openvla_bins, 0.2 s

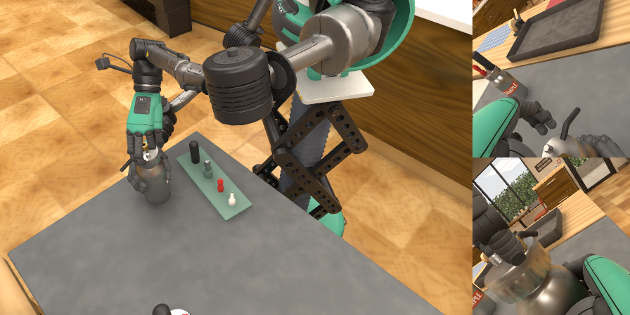R -210 59 890, 44 81 -38, -89 33 -32, 49, tips 16 13 123, 21 76 125, 5 78 125, -13 83 121, -27 87 109. L -219 -24 827, -2 67 75, 8 -74 66, 68, tips 15 -5 125, 24 -88 126, 7 -88 126, -10 -40 66, -21 -39 60. Base. Camera 794, 1 -67 -74

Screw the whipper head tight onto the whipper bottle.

128 128 128 128 128 128 91 128 128 128 128 128 128 128 128 128 128 128 128 128 128 128 128 136 137 128 110 109 181 128 128 128 128 128 128 128 128 128 128 128 128 128 128 128 128 128 128
